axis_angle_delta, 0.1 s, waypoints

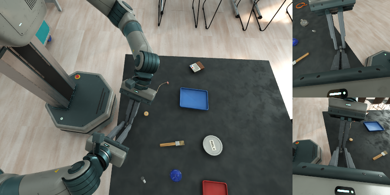R 531 -324 861, 21 71 -67, 96 -29 0, 19. L 539 -296 845, -19 -64 -74, -96 29 -1, 5. Camera 620 -457 1466, -3 41 -91, 99 13 2

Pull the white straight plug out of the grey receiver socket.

right position: 0.0 0.0 0.0; rotation: -0.17 0.20 0.97 0.8; gripper: 0.0
left position: 0.2 0.2 0.0; rotation: -0.71 -0.64 0.28 0.1; gripper: 0.0
